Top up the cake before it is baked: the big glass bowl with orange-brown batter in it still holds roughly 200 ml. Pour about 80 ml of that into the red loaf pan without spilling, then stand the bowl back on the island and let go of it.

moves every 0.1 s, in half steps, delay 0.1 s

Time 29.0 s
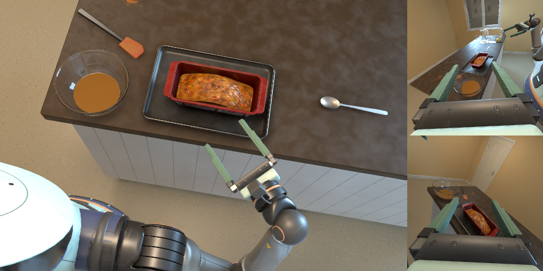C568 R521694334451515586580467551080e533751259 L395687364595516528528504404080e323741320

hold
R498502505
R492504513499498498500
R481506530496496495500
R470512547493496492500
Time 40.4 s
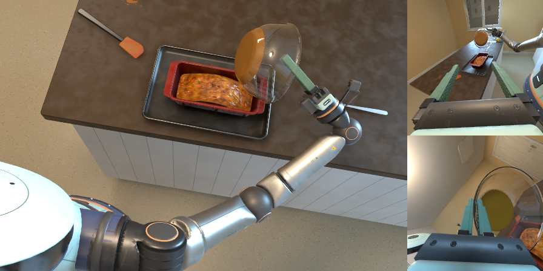C568 R558691381434458562494585552008e540736303 L395687364595516528528504404080e323741320

R521504493511498538500e468530505
R519506493511498536500e465530504
R515502495509498533500e468526505
R511502496509498526500e470520504
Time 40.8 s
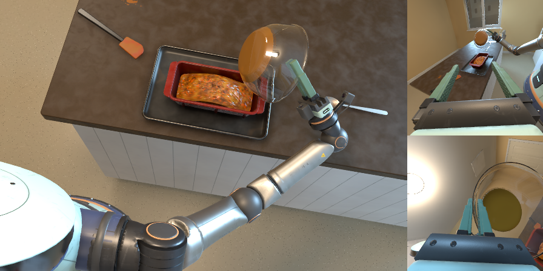C568 R562694380447440559473578556010e535741304 L395687364595516528528504404080e323741320

R507498495509498518500e476514504
R504498499507500513500e482510502
R502494499505500509500e485506501
hold
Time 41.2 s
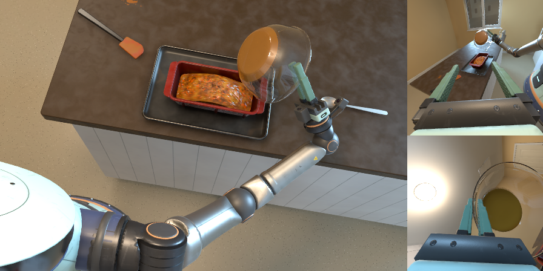C568 R564695379453433558465574558010e533743304 L395687365595516528528504404080e323741320

hold
hold
R499492498
hold
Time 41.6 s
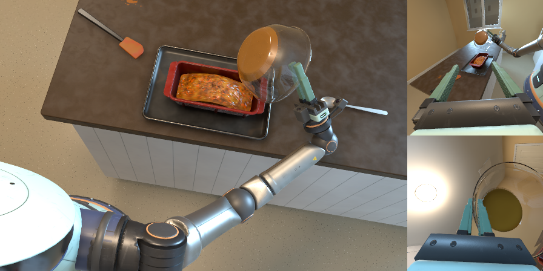C568 R564695379453433558465574557010e533743304 L395687364595516528528504404080e323741320

hold
hold
hold
hold
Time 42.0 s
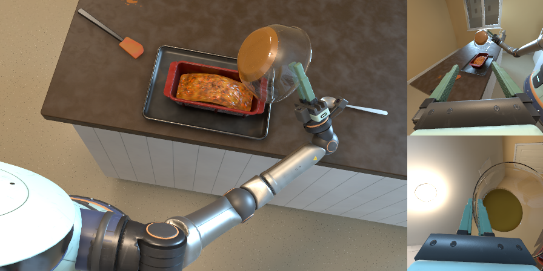C568 R564695379453433558465574558010e533743304 L395687364595516528528504404080e323741320

hold
R511500496507500513500e482508504
R523508494507500521500e478514504
R517506494505502520500e476516498
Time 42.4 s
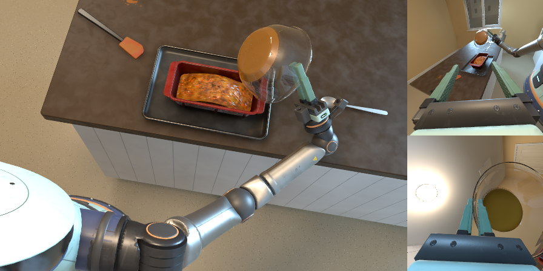C568 R565696379456431557462572558010e532744304 L395687364595516528528504404080e322742320

R506498494503504514500e476516492
R490486495501504504500e479516488
R478482499499504498500e481518490
R474480499499504496500e484518491
